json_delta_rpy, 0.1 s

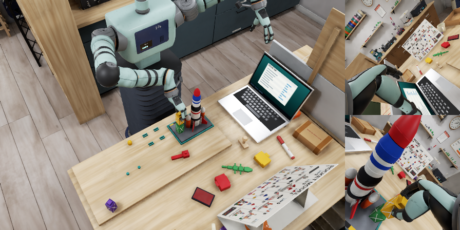R 431 -79 165, 3 -2 -100, 100 -3 3, 24, tips 13 19 104, 18 56 105, 4 56 106. L 438 341 440, 0 0 -100, -100 0 0, 81, tips 13 10 103, 18 -89 104, 3 -90 105. Base. Camera 1097 -550 1254, -51 32 -80, 56 83 -2

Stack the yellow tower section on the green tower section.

{"right": {"position": {"x": 0.7, "y": -0.5, "z": -0.9}, "grip": 0.12}}
